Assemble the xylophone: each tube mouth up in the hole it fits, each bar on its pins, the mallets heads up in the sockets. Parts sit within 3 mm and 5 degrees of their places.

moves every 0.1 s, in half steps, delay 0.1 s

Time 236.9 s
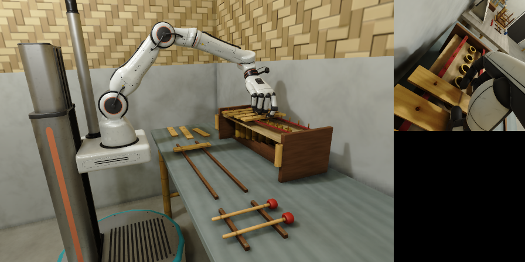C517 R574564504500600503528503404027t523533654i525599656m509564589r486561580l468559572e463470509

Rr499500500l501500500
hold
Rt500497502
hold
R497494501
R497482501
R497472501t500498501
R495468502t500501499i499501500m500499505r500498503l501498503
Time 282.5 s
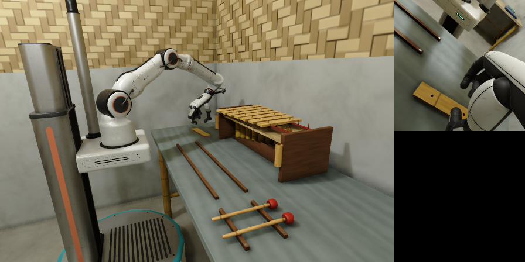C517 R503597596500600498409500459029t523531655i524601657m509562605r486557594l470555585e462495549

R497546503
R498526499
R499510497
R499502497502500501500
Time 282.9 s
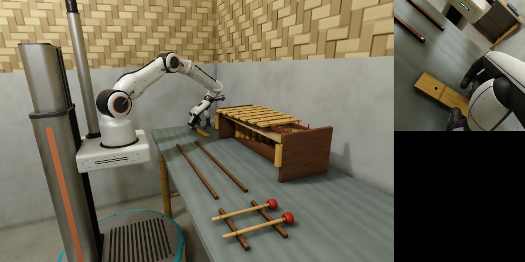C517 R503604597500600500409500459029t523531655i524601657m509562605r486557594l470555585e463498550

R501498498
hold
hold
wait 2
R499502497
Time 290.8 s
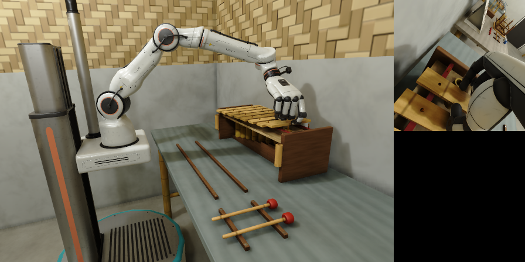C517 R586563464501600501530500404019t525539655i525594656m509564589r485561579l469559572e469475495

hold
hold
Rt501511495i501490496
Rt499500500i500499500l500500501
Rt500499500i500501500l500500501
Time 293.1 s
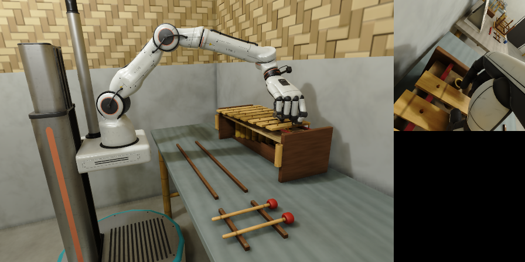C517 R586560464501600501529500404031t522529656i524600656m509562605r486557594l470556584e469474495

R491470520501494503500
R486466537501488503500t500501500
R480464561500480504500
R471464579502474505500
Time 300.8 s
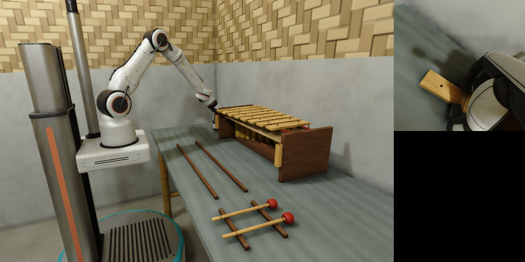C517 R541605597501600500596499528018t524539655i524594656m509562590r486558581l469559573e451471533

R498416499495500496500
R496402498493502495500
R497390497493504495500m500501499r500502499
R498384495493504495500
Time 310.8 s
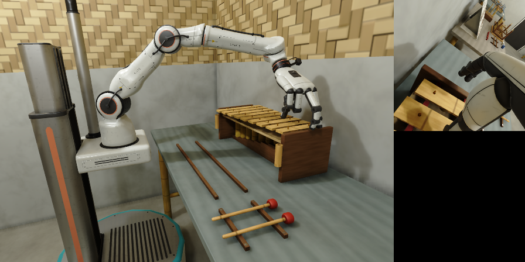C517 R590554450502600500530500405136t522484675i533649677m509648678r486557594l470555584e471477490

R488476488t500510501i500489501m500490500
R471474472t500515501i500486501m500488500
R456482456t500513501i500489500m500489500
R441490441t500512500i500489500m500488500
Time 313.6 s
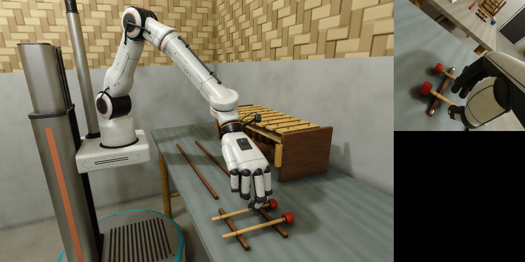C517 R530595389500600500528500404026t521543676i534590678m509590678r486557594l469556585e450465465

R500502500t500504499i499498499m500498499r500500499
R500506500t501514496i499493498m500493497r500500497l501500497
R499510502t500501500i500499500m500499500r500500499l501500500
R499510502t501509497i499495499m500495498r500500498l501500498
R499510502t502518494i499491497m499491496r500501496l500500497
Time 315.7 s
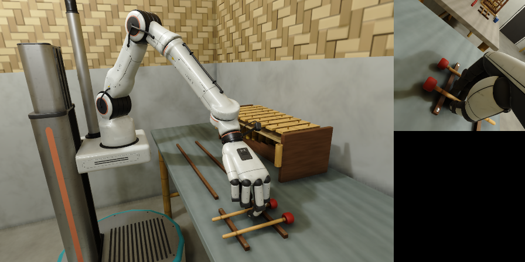C517 R530602389500600500528500404006t521552678i534579679m509580679r486557594l469556585e453468463

Rt502520492i498492496m499493495r500500497l501500497
Rt504532486i497486493m499487492r500500496l501501496
Rt504534485i497483493m499485492r500500496
Rm498484492r500500496l501501496
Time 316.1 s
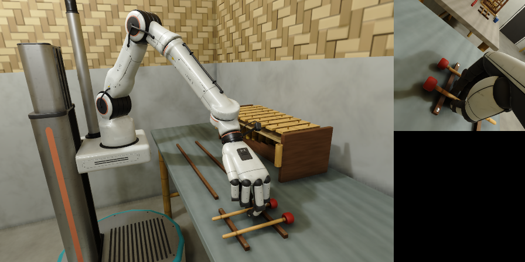C517 R530602389500600500528500404003t521555676i534579678m510580678r486557590l470557581e453468463

Rt504533486m498484492r500500496
Rr500501496l501501497
Rr500501496l500501497
R497490501
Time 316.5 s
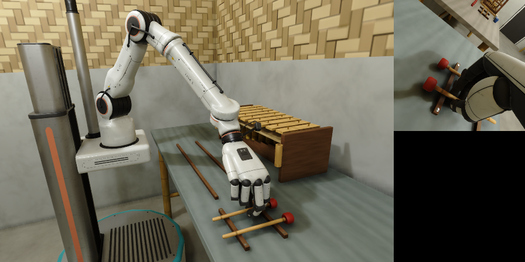C517 R530602389500600500528500404003t521555676i534579678m509580678r486558585l470558577e453468463

R497478501r499501496l500501497
R499466502
R499462502r499501497l500501497
R502456505502500495500
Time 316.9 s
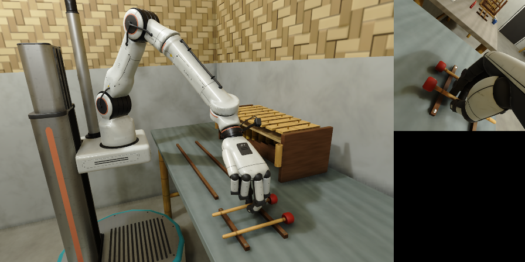C517 R530596389500600500528500404003t521555676i534579678m509580678r486559581l469559573e450466465

R504444511504502486500r500502498
R507434518507502479500
R509434524509502475500
R510444522509502475500
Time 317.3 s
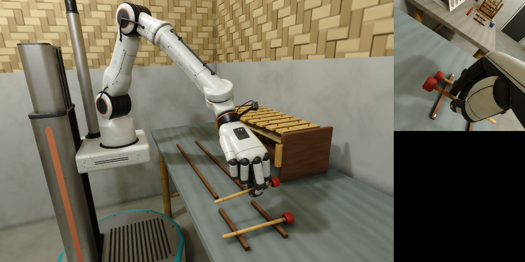C517 R533584393514599504527500404003t521555676i534579678m509580678r486560579l469559572e442460470

R510456517507502479500
R508466517506502481500
R508466517507502479500
R510456522508502473500
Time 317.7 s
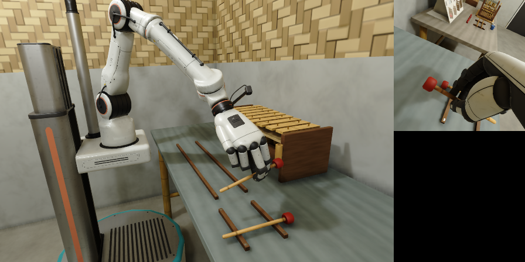C517 R536575397529595508526500403003t521555676i534579678m509580678r486560579l469559572e436456473

R515442531510502463500
R519434537512502459500
R521432538512504457500
R522432538512502457500
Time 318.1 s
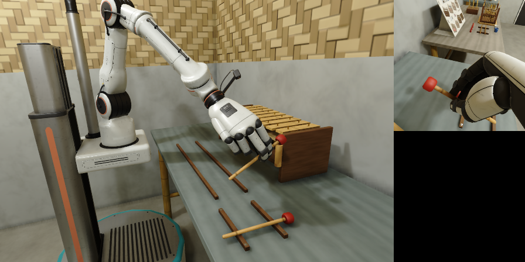C517 R541560404555582513524500403003t521555676i534579678m509580678r486560579l469559572e427452479

R524430544513502456500
R527424547515500452500
R531420549515500452500
R530422546514498454500
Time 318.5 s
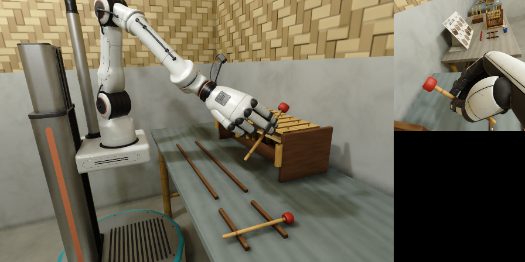C517 R548543413580557519522501403003t521555676i534579678m509580678r486560579l469559572e420450484

R530422546512498453500
R527430543510496457500
R524442535509496465500t505533486i495483493
R521454527508496471500
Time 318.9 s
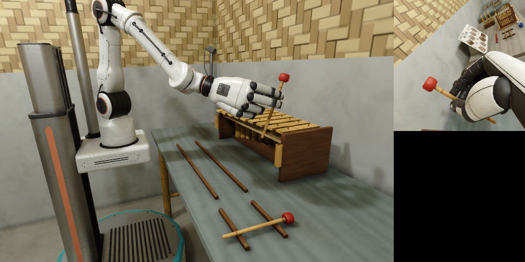C517 R555526422593529524524501403003t521555676i534579678m509580678r486560579l469559572e419450486

R516466523506496476500
R513476519504498482500
R512482516503498484500
R511490514504498486500
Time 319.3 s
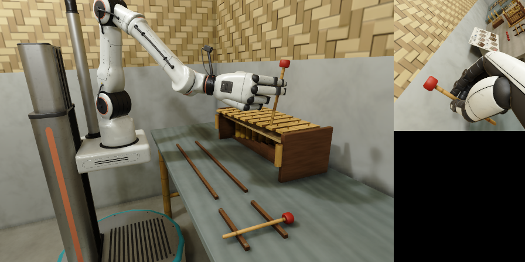C517 R558519426596515526526501403003t521555676i532579678m509579677r486560579l469559572e421450485

R510500513504498486500
R510508513504498486500
R508528512503496488500
R508548512503496488500
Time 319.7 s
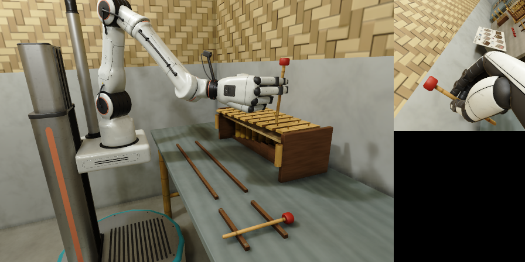C517 R561521429596505528528500404003t521555676i532579678m509579677r486560579l469559572e426452482

R507564510502498490500
R504568506501500494500
R500554504
R499536502
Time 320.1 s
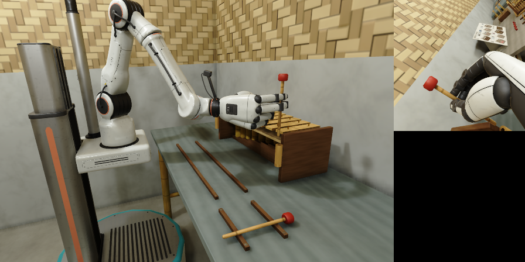C517 R562534430596500528528500404003t521555676i532579678m509579677r486560579l469559572e438456476

R499516502
hold
hold
hold
R504506502499500497500
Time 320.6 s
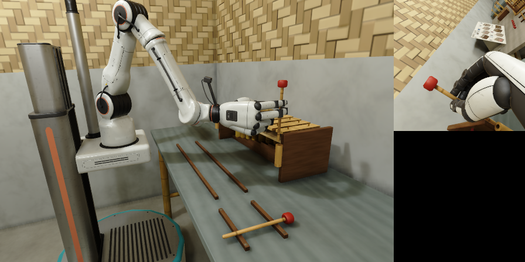C517 R562536430596500528528500404003t521555676i532579678m509579677r486560579l469559572e440457475

R505514502
R505518502
R499516502
R497516501
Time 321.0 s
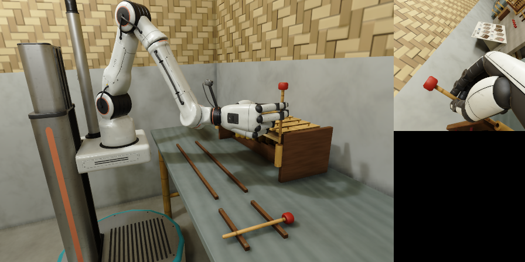C517 R563539430596499528528499404003t521555676i532579678m509579677r486560579l469559572e443459473

R497518501
R499528502
R500542500
R498552499
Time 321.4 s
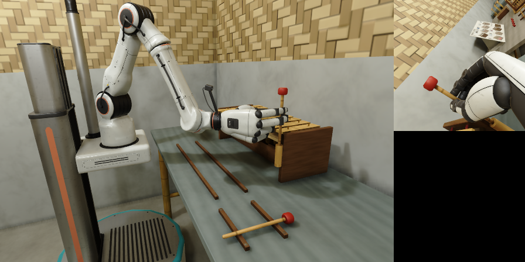C517 R563545431596499528528499404003t521555676i532579678m509579677r486560579l469559572e448463471

R498554499
R497544501
R499530502
R499514502t504532486
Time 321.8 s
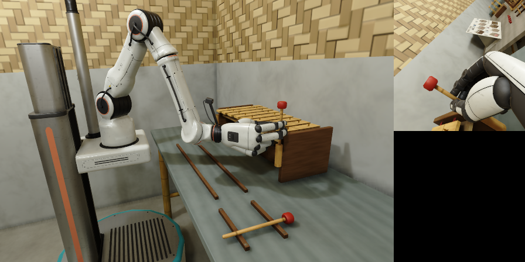C517 R563555430596499528528499404003t521555676i532579678m509579677r486560579l469559572e455468466

hold
R497498501
hold
Rt503525491i498487495m499488495
Rt501508497i500495498m500496498
Rt500499500i500501500m500501500
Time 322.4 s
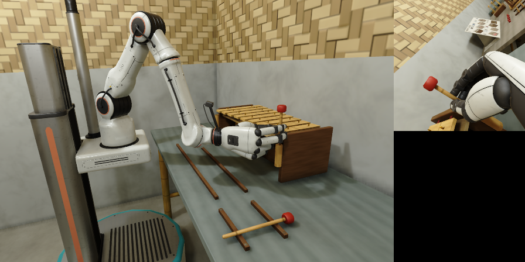C517 R563557430596499528528499404003t521555676i533579678m509580678r486560579l469559572e456469466

Rt500499500m500501500
Rt500499500i499502500m500502500
Rt500499500i500502500m500502500
Rt500494500i500506500m500506500r500499502l500499502
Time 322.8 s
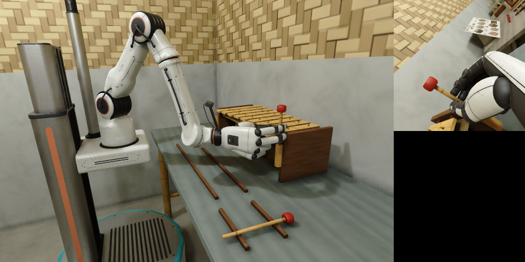C517 R563557430596499528528499404008t520552677i532582678m509582678r486560579l469559572e455469466

Rt501492500i501507500m500507500r500496504
Ri501505500m500505500r500498509l501497507
Rr500499506l501498504
Rr500500504l501498507
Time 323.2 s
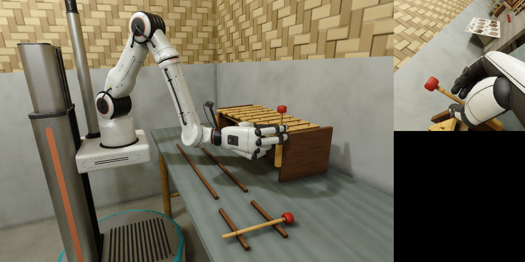C517 R563557430596499528528499404023t521545677i533588678m509589678r486557586l469557577e455469466

Rr500500503l501499506
hold
Rr500500503
Rr500500503l500500501
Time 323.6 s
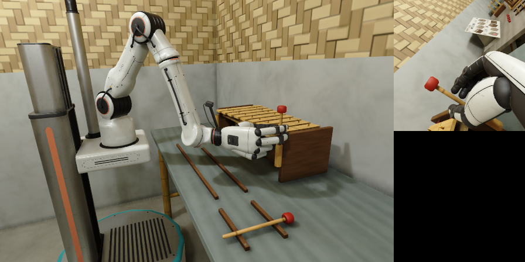C517 R563557430596499528528499404023t521544677i534588678m509589678r486557591l470555584e455469466

R496498500r500500503
R484498497
R469498491
R454498486
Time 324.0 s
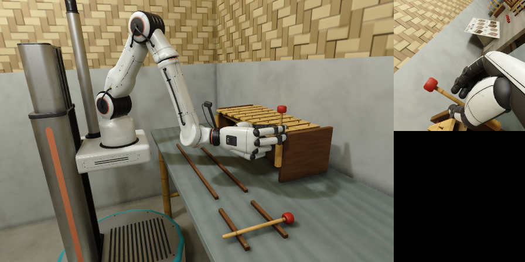C517 R560557429596499528528499404023t521544677i534589678m509589678r486557593l470555584e454468466

R446496485
R453492488
R468484493t500499500i500502500m500501500
R485466495501500498500
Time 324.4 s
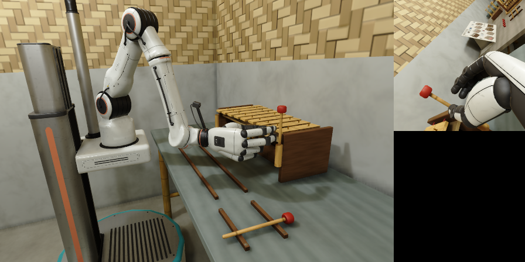C517 R550555427596499528528499404024t521544677i534589678m509589678r486557593l470555584e449465464

R495448498t500499500i500501500
R500424500502500501500
R498408499501500503500
R495398496499500506500
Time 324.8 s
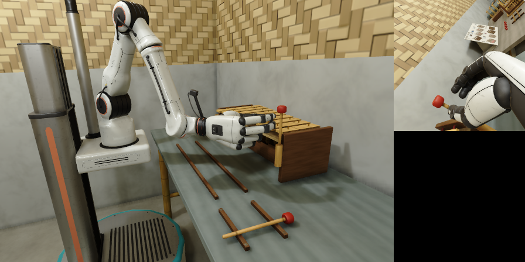C517 R550540426596499528528501404025t521543677i534590678m509590678r486557593l470555584e437457472

R495404491497502507500
R494416489496502509500
R493438486495504511500
R494462484494504513500
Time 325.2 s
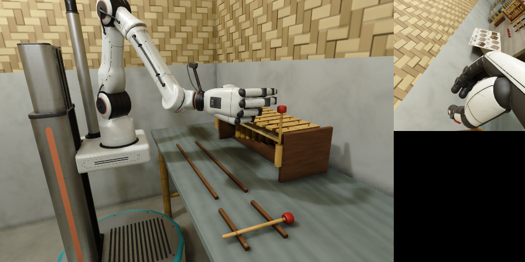C517 R549523424596507526526501404026t521543677i534590678m509590678r486557593l470555584e421451483

R494478484494504515500
R495494482494504515500
R495504482494504515500
R495514482495504515500
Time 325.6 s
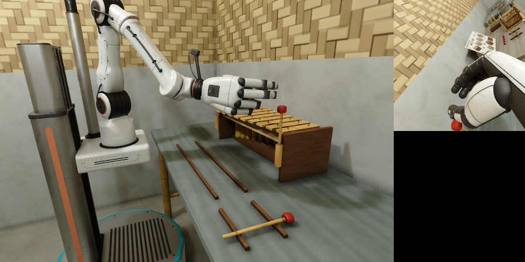C517 R548522420596518523524499403026t521543677i534590678m509590678r486557593l470555584e416450486

R494518480495504515500
R491532472493504521500
R490546463492506529500
R490558454489506539500
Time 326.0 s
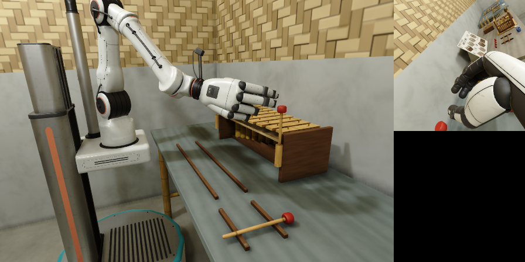C517 R546530413592535519521498402026t521543677i534590678m509590678r486557593l470555584e417450486

R487570446486504546500
R485578439485502553500
R487578440485502553500
R489576441485502553500
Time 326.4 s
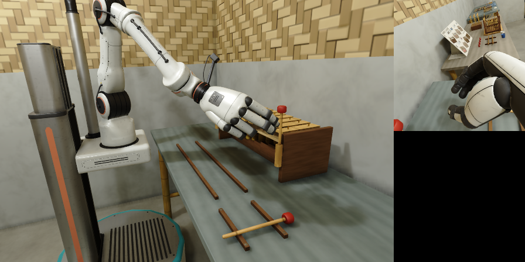C517 R542549400573567513521496402026t521543677i534590678m509590678r486557593l470555584e423451480

R489576441486500555500
R490576439486498555500
R491572437488496552500
R492560444490498543500
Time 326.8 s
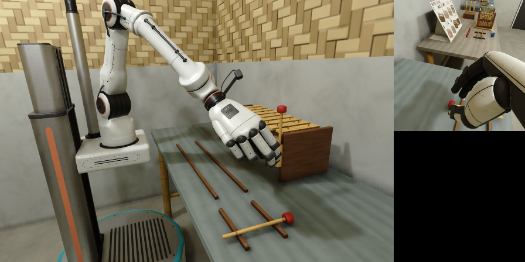C517 R538568387541591508524497403026t521543677i534590678m509590678r486557593l470555584e434456471

R494546458489498535500
R497532472491498525500
R498526479494500519500
R499536478495500522500
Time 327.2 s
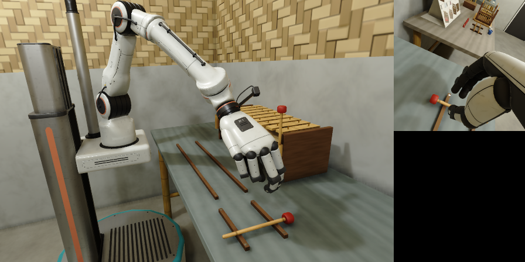C517 R536577380522598504526498404026t521543677i534590678m509590678r486557593l470555584e442461465

R497550472494498528500
R497562472493498525500
R498562475493498521500
R498552484496498514500
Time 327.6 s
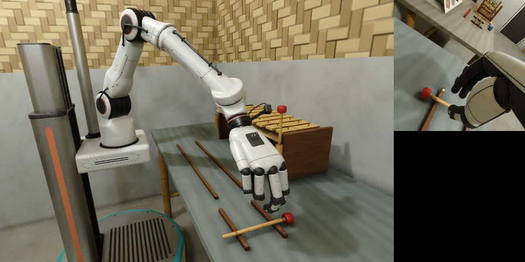C517 R535590373503600500528500404026t521543677i534590678m509590678r486557593l470555584e452470459

R498534495498500505500
R497516501
hold
hold
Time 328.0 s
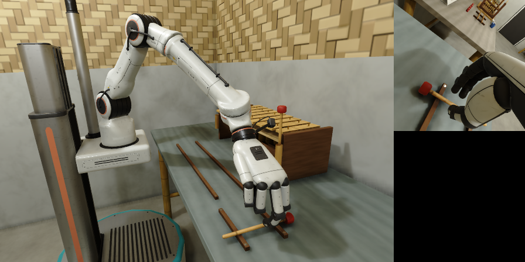C517 R534595372500600500528500404026t521543677i534590678m509590678r486557593l470555584e454472457

Rt500503500i500497500m500497500
R500502500t500504499i500498499m499498499
R499506502t501515496i499493498m499493497r500500497l501501497
R499508502t500502500i500499500m500499500r499500500l501500500
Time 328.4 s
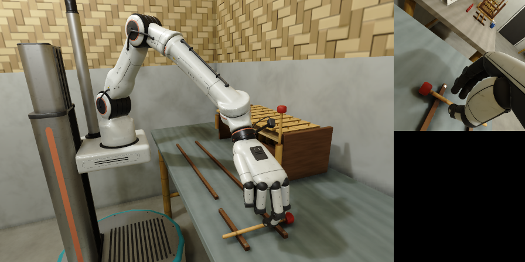C517 R535595372500600500528500404016t522549675i533586677m509586677r486557593l470556584e454473457

R499508502t501509498i499495499m500495499r500500498l500500498
R499508502t502516494i499491497m500492497r500500496l500500497
R499508502t500494502i501502501m500502501r500500502l500500501
R499508502500500500500i501506502r500500503
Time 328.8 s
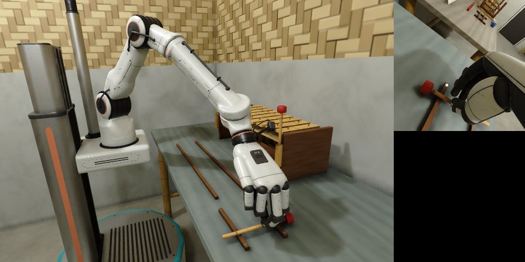C517 R535598372500600500528500404000t523560672i533580676m509580675r486557590l470556581e455473456

R497508501
R497506501r500500501
R497506501
R499508502
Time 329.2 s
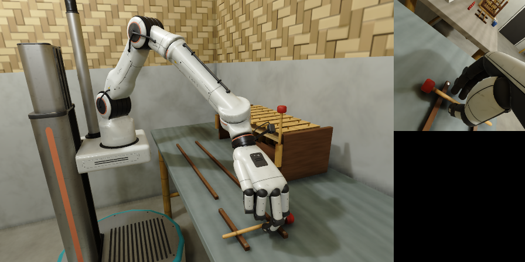C517 R535600373500600500528500404019t522546677i534587678m509586678r486557594l470556584e456474456

R499508502
R499508502
R499508502
hold
